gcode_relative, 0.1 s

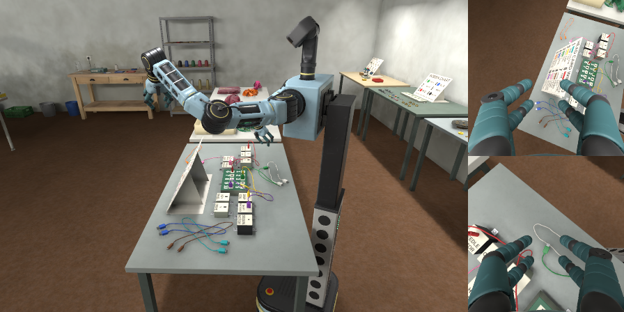R 356 -329 197, -20 -46 -87, -92 39 1, 40, tips 19 -28 131, 19 28 131, -19 28 131, -19 -28 131. L 574 362 593, 39 -40 -83, -71 -70 0, 40, tips 19 28 131, 19 -28 131, -19 -28 131, -19 28 131. Base. Camera -244 1247 888, 42 -80 -43, -89 -46 -2

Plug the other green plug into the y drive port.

T1 G91 G1 X0.5 Y-0.1 Z-21.2 A0.0 B0.0 C0.0 S31.6
T1 M100 (thumb) 0.0 3.5 -0.5
T1 M100 (index) 0.0 -5.0 -1.0
T1 M100 (middle) 0.0 -5.5 -1.0
T1 M100 (ring) 0.0 5.6 -1.0
